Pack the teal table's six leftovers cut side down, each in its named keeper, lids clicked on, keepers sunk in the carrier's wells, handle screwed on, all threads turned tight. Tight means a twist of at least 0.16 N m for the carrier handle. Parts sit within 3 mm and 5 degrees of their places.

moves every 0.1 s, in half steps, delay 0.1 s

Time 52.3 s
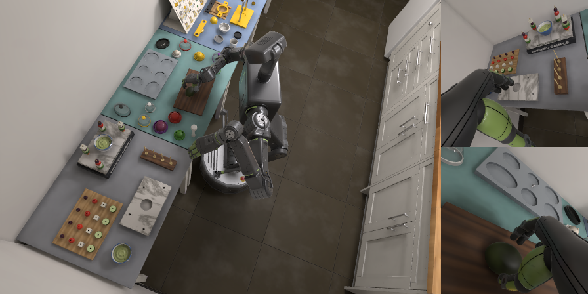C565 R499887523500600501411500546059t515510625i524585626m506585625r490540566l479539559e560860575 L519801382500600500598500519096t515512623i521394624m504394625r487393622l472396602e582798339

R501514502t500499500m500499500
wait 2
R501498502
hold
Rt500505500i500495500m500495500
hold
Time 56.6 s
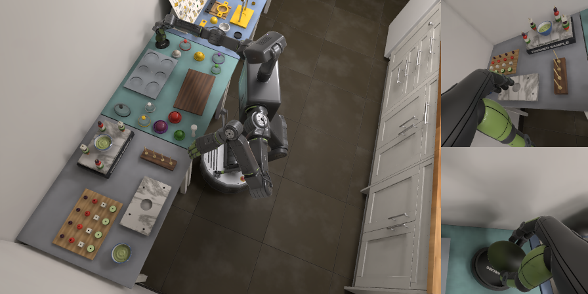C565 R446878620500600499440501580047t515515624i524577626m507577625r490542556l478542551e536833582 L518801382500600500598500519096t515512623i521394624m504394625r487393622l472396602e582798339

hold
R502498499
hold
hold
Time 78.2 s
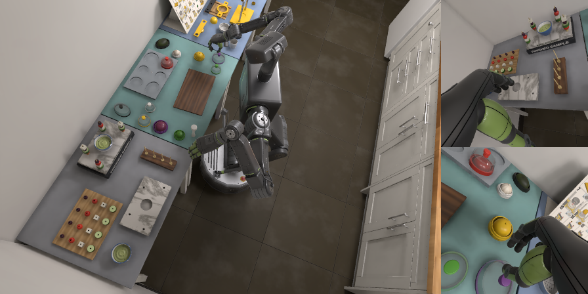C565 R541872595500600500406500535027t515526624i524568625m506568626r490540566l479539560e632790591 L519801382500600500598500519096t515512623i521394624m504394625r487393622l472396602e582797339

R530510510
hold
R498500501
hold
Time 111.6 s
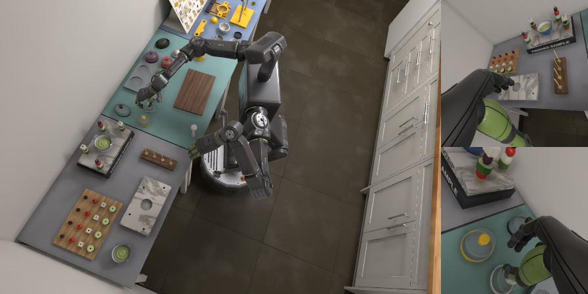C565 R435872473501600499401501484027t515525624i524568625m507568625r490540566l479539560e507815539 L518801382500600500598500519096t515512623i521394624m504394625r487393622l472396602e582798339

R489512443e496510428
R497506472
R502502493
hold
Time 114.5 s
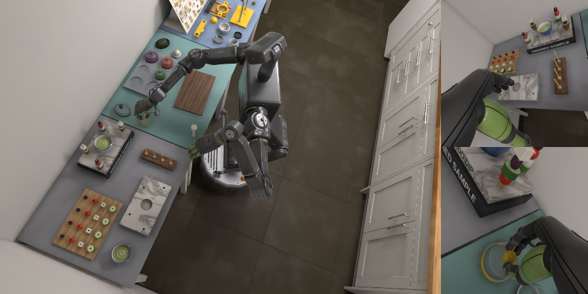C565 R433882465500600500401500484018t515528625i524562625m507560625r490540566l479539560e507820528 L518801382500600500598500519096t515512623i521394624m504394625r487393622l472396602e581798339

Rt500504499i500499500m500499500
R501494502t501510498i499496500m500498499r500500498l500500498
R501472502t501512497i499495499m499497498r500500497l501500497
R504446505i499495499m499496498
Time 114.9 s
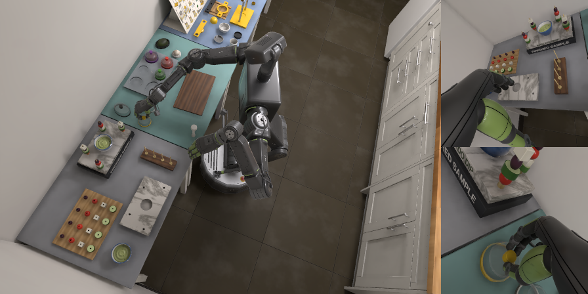C565 R433880465500600500401500484015t515530624i524562625m506560626r490540564l479539558e507819528 L518801382500600500598500519096t515512623i521394624m504394625r487393622l472396602e581798339

R514428522500498500500t501511497i499493498m499494497r500500497l501501497
R527426542500496500500t501513497i499492498m500493497r500500497e497460565
R542444569500496500500t501515496i499491497l500500498e506466591
R554466587500494500500t501517495m500492497r500500497l500500498e518480607
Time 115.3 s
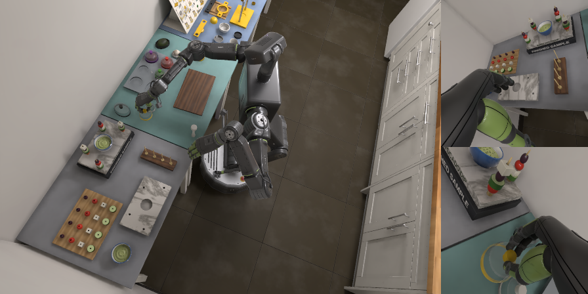C565 R438866473499600500402499482013t515531624i524561625m506559625r490540561l479540555e507812542 L518801382500600500598500519096t515512623i521394624m504394625r487393622l472396602e582797339

R558484597t501519493i498490496m500491496l500500498e528492607
R560494595500494497500t501520493r500501497l500501498e537498602
R560498595500494497500l500501498e546496601
R560502595499494498500e554496597
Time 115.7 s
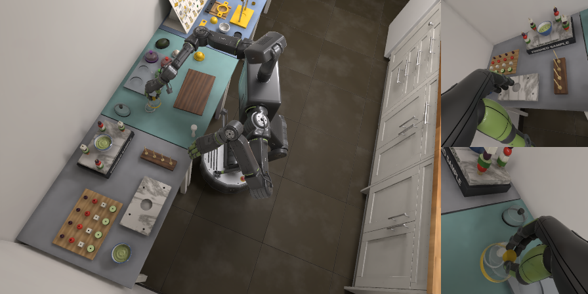C565 R450864493499600500403499478013t515532624i524561625m507558625r491541558l479540552e515811565 L518801382500600500598500519096t515512623i521394624m504394625r487393622l472396602e582798339

R561500597499496498500r499501498l500501499e562492596
R561500597500496497500
R560500595502494499500
R560500595500494500500t501516495i498491497m499492496r500502499l500501499
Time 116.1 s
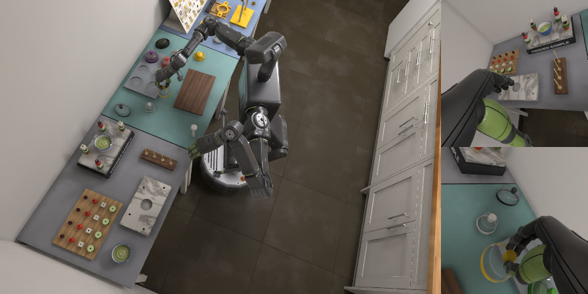C565 R462865514499600500403500474013t515532624i524561625m507558625r490542556l478541551e529809585 L518801382500600500598500519096t515512623i521394624m504394625r487393622l472396602e582798339

R558500594499494498500t501513496i499493498m499494497
R557498595499496498500t501514496i499492498
R557498595500496500500t501513496
R558500594500496500500
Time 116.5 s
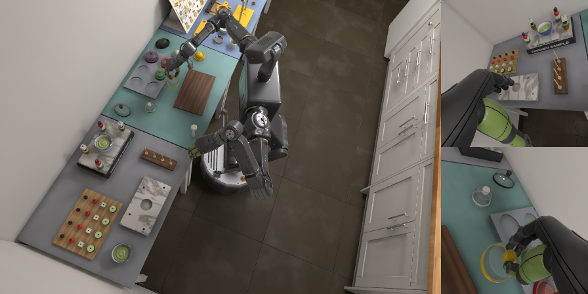C565 R474865535499600500404499471013t515531624i524561625m506559625r490543556l478542551e549807599 L518801382500600500598500519096t515512623i521394624m504394625r487393622l472396602e582798339

R558500594500494500500
R556498593500494500500
R556498593
R556500593500496500500
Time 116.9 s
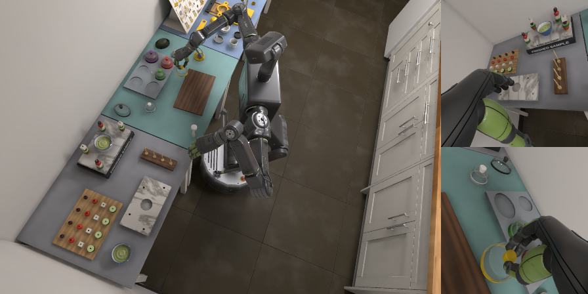C565 R487865555499600500406499467013t515531624i524561626m506558625r490543556l478542551e572804606 L519801382500600500598500519096t515512623i521394624m504394625r487393622l472396602e582798339

R556500593500494500500
R557498595
R556498593500496500500
R554500595500494500500e574488495
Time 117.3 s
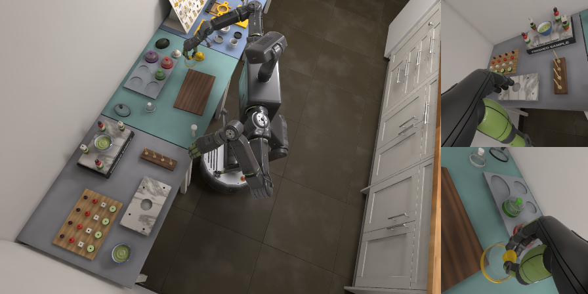C565 R499865575499600500407499464013t515531624i524561626m506558625r490543556l478542551e591799607 L519801382500600500598500519096t515512623i521394624m504394625r487393622l472396602e582798339

R554504595502494499500e566496491
R553504590502494499500
R544510575
R531514554
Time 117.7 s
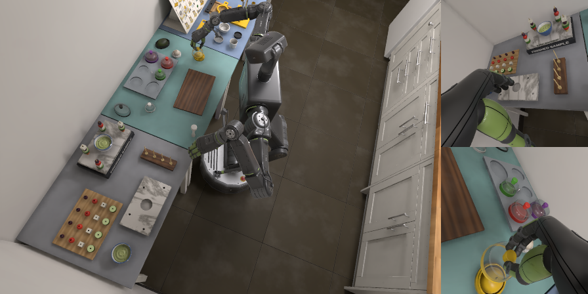C565 R510867594500600500408500460013t515531624i524560626m506558625r490543556l478542551e603798605 L519801382500600500598500519096t515512623i521394624m504394625r487393622l472396602e582798339

R516510528500498500500
hold
hold
hold
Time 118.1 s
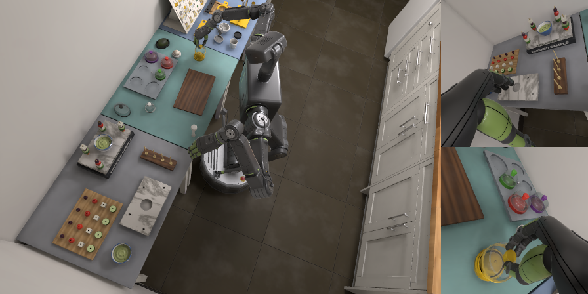C565 R512868598500600500409500460013t515531624i524560626m506558625r490543556l478542551e605798605 L519801382500600500598500519096t515512623i521394624m504394625r487393622l472396602e582798339

hold
hold
R498498497
R496500495
hold
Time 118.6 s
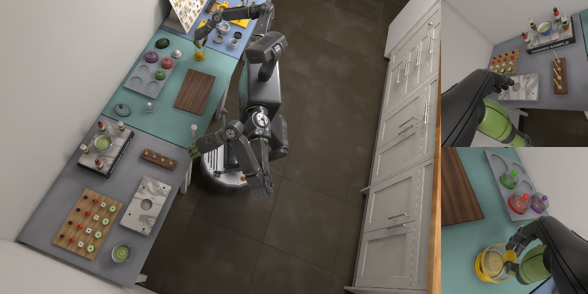C565 R512868598500600500409500459013t515531624i524560626m506558625r490543556l478542551e604798605 L519801382500600500598500519096t515512623i521394624m504394625r487393622l472396602e582798339

hold
hold
R498508504494500499500
R494522509489500498500i498491496
R495534506492500499500
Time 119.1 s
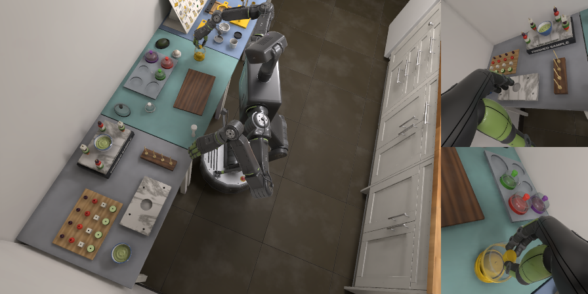C565 R512870598500600497409499459013t515531624i524560626m506558625r490543556l478542551e603799605 L519801382500600500598500519096t515512623i521394624m504394625r487393622l472396602e582798339

R497542502
R500536500
R500526500
R502520499
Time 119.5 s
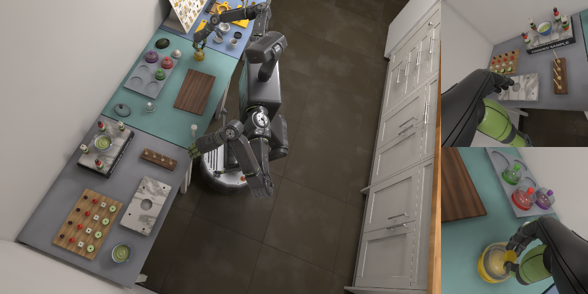C565 R511878599501600494409498459013t515531624i524560625m506558625r490543556l478542551e599800606 L519801382500600500598500519096t515512623i521394624m504394625r487393622l472396602e582798339

R502516499
R503516500t502515496m500495498
R503522500t502517495i498491497m500494498
R503528500t502519494i498490497
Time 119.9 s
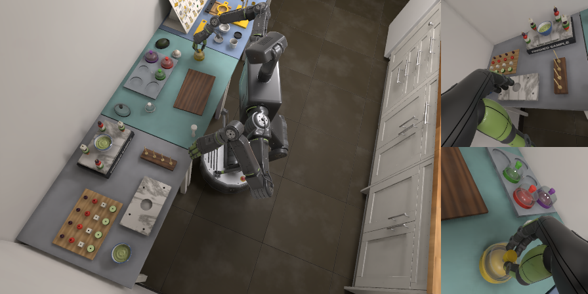C565 R511880598500600494409497460013t514531624i524560624m506558624r490543556l478542551e598800606 L519801382500600500598500519096t515512623i521394624m504394625r487393622l472396602e582797339

R501532502t503521493i498491498m500492497
hold
Ri498491497
hold
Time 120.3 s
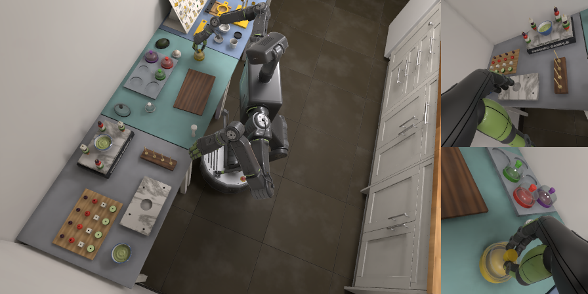C565 R511881599500600495409498460013t515531624i524561625m507558624r490543556l478542551e598800606 L519801381500600500598500519096t515512623i521394624m504394625r487393622l472396602e581797339

R502528499499500498500
hold
R500526497
R491510492500502500500
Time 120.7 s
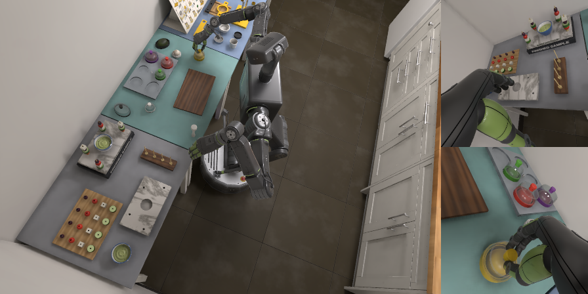C565 R511881599500600495408498460013t515531624i524561625m507558624r490543556l478542551e597800606 L519801381500600500598500519096t515512623i521394624m504394625r487393622l472396602e581797339

R478492484500504500500
R457466470500506500500
R443444458501510502500
R435434451502512503500t501518494m499492496
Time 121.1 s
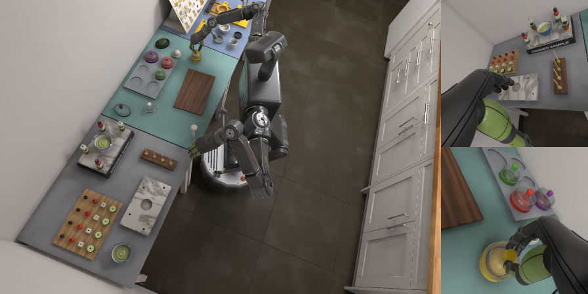C565 R503875593501600495407499464013t515532624i524561625m507558625r490543556l478542551e594799607 L518801383500600500598500519096t515512623i521394624m504394625r487393622l472396602e582798339

R433436451503512500500t501515495i498491497m499493496
R434438452503512500500t501517494i498490497m499492496
R432440453503512500500t501520493i498489496
R432442453503512500500
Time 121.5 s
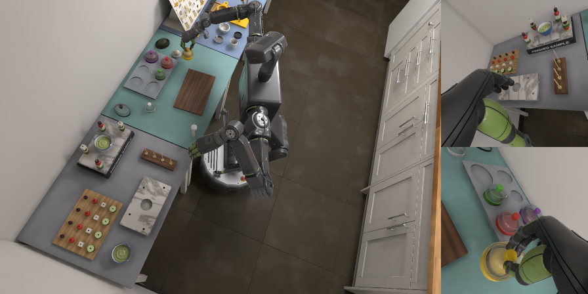C565 R488862583500600498404499473013t515532624i524561625m506558624r490543556l478542551e584801607 L519801382500600500598500519096t515512623i521394624m504394625r487393622l472396602e582798339

R432444453503512500500m500492496
R432444453503512500500
R433448455503512500500e423496491
R445462461503508500500e432494489
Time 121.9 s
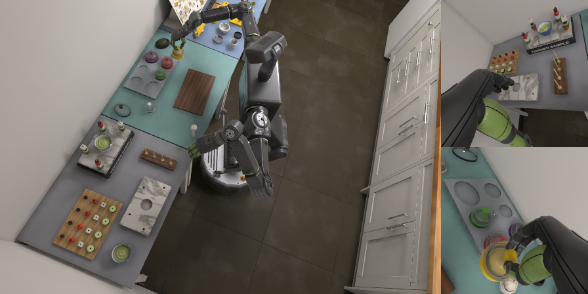C565 R474850573500600500402500482013t515532624i524561625m506558624r490543556l478542551e569801606 L519801382500600500598500519096t515512623i521394624m504394625r487393622l472396602e582797339

R460478470502506499500e449496489
R481490484e472500493
Re493500498
hold
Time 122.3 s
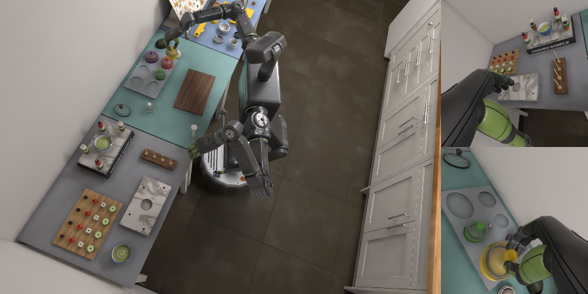C565 R468847569500600500401500485013t515532624i524561625m506558624r490543556l478542551e562801604 L518801382500600500598500519096t515512623i521394624m504394625r487393622l472396602e582797339

hold
hold
hold
hold
R503498500
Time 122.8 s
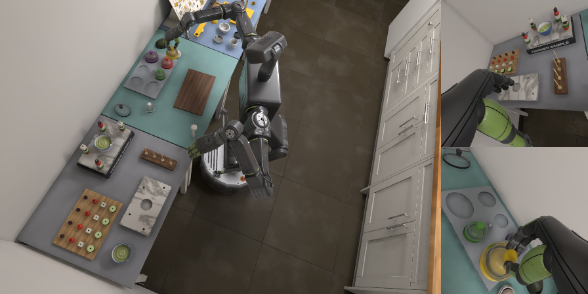C565 R468847569500600500401500485013t515532624i524561625m506558624r490543556l478542551e562801604 L518801382500600500598500519096t515512623i521394624m504394625r487393622l472396602e582797339

hold
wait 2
B501498504
B505491516
R501498502 B510481533
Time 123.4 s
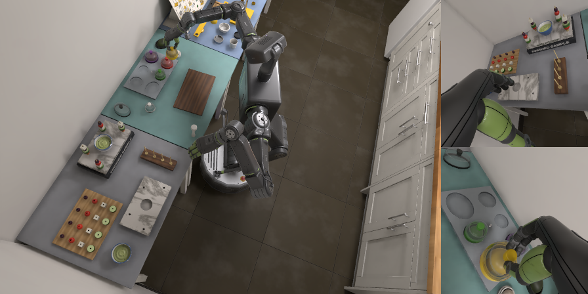C565 R466847568500600501401500483013t515532624i524561625m506558624r490543556l478542551e559801605 L520801381500600500598500521096t515512623i521394624m504394625r487393622l472396602e583797340

B516471549
B520465560
B522462566
B522462566
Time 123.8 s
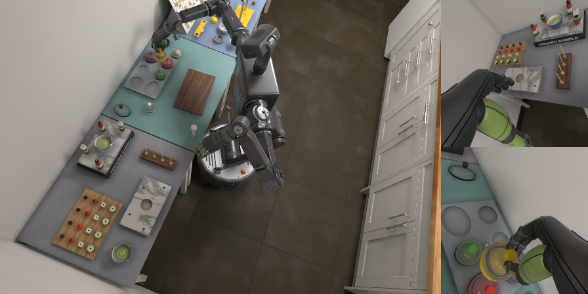C565 R444847560500600500406500467013t515532624i524561625m506558624r490543556l478542551e530801612 L528801386500600500593500537096t515512623i521394624m504394625r487393622l472396602e597797354

B520466561
B516472551
B511480536
B506489519
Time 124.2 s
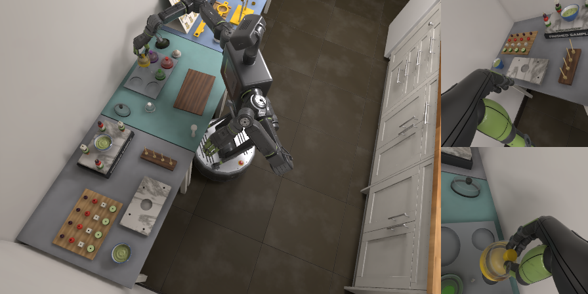C565 R424848548500600500412500452013t515532624i524561625m506558624r490543556l478542551e501801612 L534801389500600500586500551096t515512623i521394624m504394625r487393622l472396602e609798369

hold
hold
hold
hold
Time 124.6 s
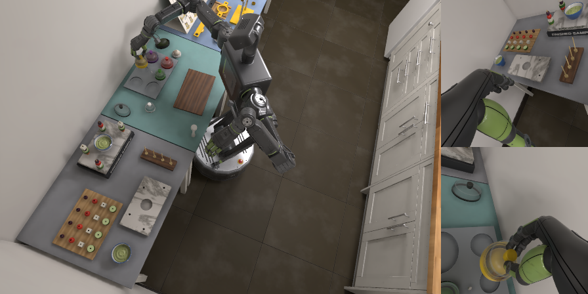C565 R424847547500600500412500452013t515532624i524561625m506558624r490543556l478542551e500801613 L536801388500600500586500552096t515512623i521394624m504394625r487393622l472396602e610798370

hold
hold
hold
hold
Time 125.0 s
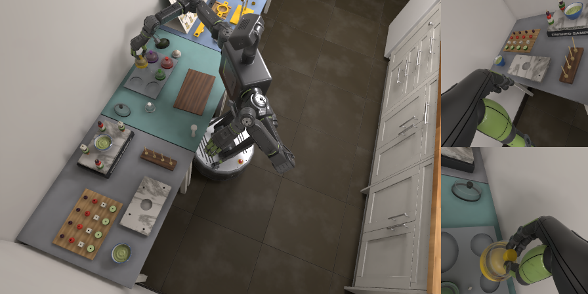C565 R423847547500600500412500452013t515532624i524561625m506558624r490543556l478542551e500801612 L535801389500600500586500552096t515512623i521394624m504394625r487393622l472396602e609797370

R500500497
R491514484500494500500
R477534467500488500500
R463554451500482500500
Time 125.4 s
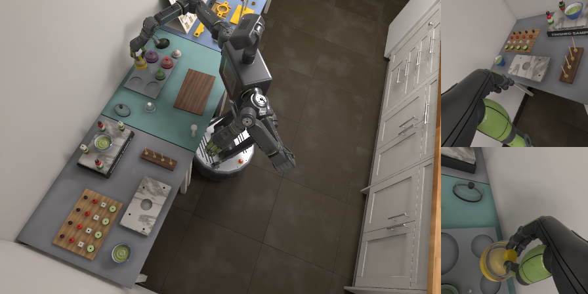C565 R421851544500600500415500448013t515532624i524561625m506558624r490543556l478542551e496802610 L535801389500600500586500552096t515512623i521394624m504394625r487393622l472396602e609797370

R457564443500480500500
R464562452498482501500
R477550470500488503500
R492526486
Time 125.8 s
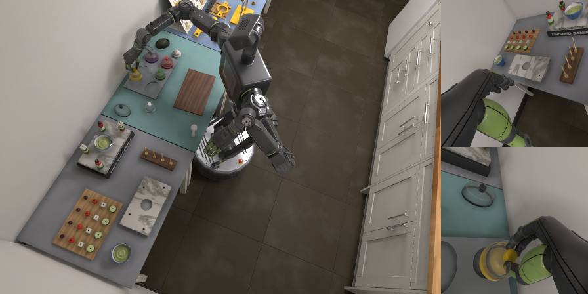C565 R413865534500600500422501437013t515532624i524561625m506558624r490543556l478542551e487807601 L535801388500600500586500552096t515512623i521394624m504394625r487393622l472396602e609797370

hold
hold
R501498502
hold
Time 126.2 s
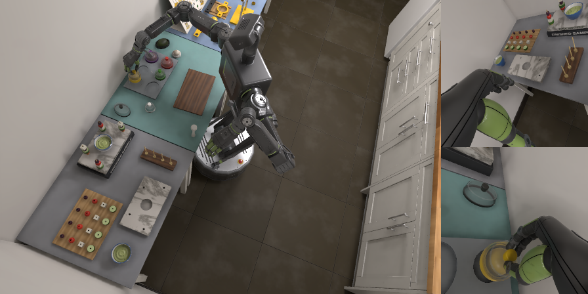C565 R413866533500600500422500437013t515532624i524561625m506558624r490543556l478542551e487807600 L535801389500600500586500552096t515512623i521394624m504394625r487393622l472396602e610798370

hold
hold
hold
R500508503495500494500
R495522506493500488500
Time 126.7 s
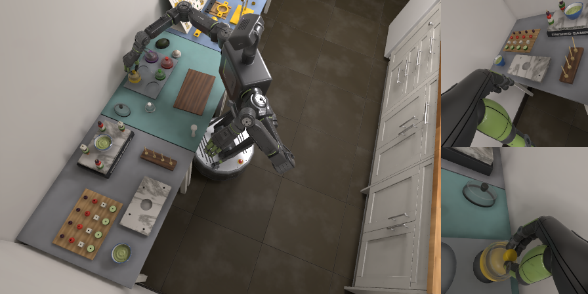C565 R413866533500600500422500437013t515532624i524561625m506558624r490543556l478542551e486808600 L535801389500600500586500552096t515512623i521394624m504394625r487393622l472396602e610797370

R495538506496500491500
R500544503
R504538502
R503524500
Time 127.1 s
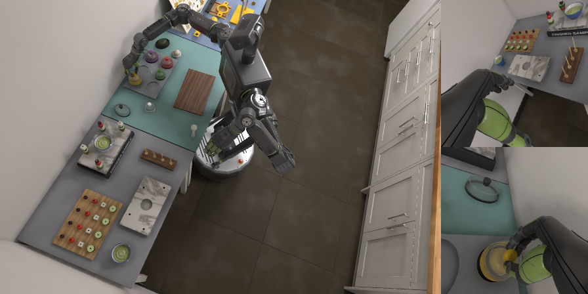C565 R412875534506600497422503437013t515532624i524561625m506558624r490543556l478542551e485811598 L535801389500600500586500552096t515512623i521394624m504394625r487393622l472396602e609797370

R501510502
R502504499
hold
hold
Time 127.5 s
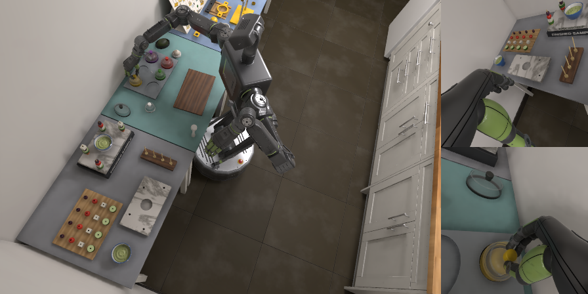C565 R412878534506600497422503437013t515532624i524561625m506558624r490543556l478542551e485812598 L535801389500600500586500552096t515512623i521394624m504394625r487393622l472396602e610797370

hold
Rt501510497i499494498m500496498
R503496500500498500500t500499500i500499500m500499500
Rt500498500i500502500m500502500
R503496500t500496500i500504500m500504500
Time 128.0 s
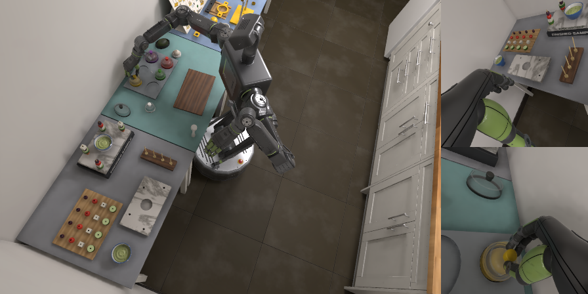C565 R412877533506600497423503436015t515530624i525562625m507559625r490543556l478542551e485812597 L535801389500600500586500552096t515512623i521394624m504394625r487393622l472396602e609797370

Rt500496500i500506500m500508500r500499502l500499501
R501492502t500496500i499505500m500509500r500496504l501497503e497488500
R501476502t500498500m500506500r500499505l501498506e500484503
R500460497m500502501r500499503l500499504
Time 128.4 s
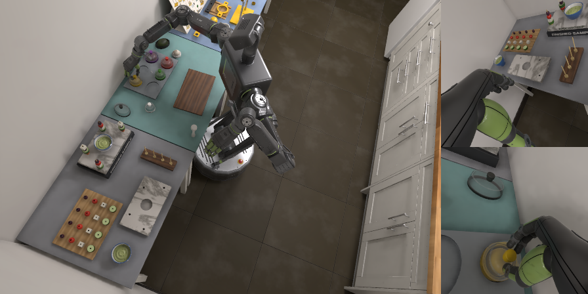C565 R412876534506600497423503436026t515526624i524568625m507567625r490541558l478540553e485810598 L535801389500600500586500552096t515512623i521394624m504394625r487393622l472396602e609797370

R496464478r500501505l500500502
R489478456l500500502
R483492430501500502500
R478498414502500503500r500500502
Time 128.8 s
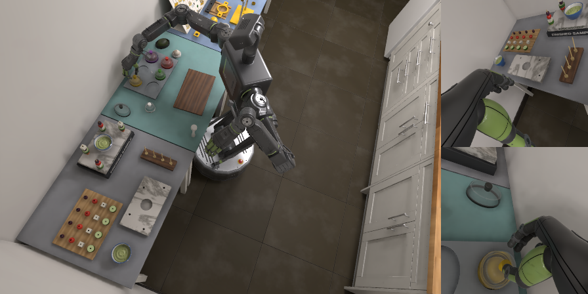C565 R410871527506600497423503437027t515525624i523568625m507568626r490541564l478540556e481810592 L535801389500600500586500552096t515512623i521394624m504394625r487393622l472396602e610797370

R476500405501500504500l500500502
R475500404501500504500
R476500405502500506500r500499501e462498416
R476500405
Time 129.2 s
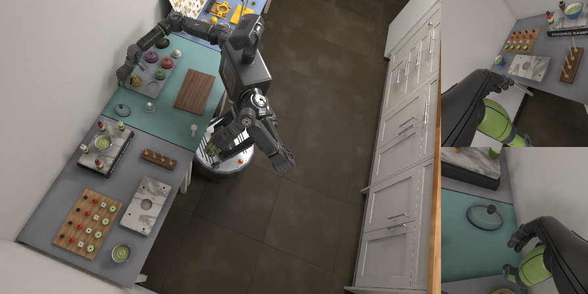C565 R405871506504600498423502437027t515525624i523568625m507568626r490541565l478540559e473811576 L535801388500600500586500552096t515512623i521394624m504394625r487393622l472396602e610798370

R476502408501500504500l501499501
R478506411501500504500
R481512429
R487512450
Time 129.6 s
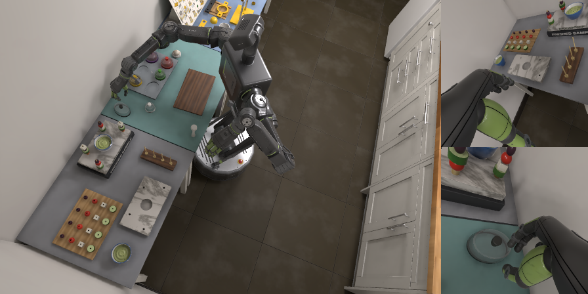C565 R400872486501600499423501436027t515525624i523568625m507568626r490540566l479539560e468813557 L535801388500600500586500552096t515512623i521394624m504394625r487393622l472396602e609798370

R493508478501502502500
hold
hold
R502496503
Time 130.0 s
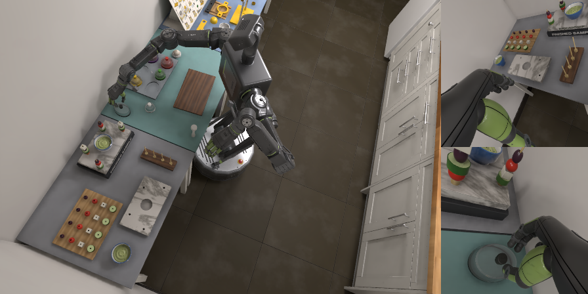C565 R398874482501600500422501437027t515525624i523568625m507568626r490540566l479539560e468814553 L535801388500600500586500552096t515512623i521394624m504394625r487393622l472396602e609798370

R503498500
R503506500498500501500
R506516501
R504524502500500503500
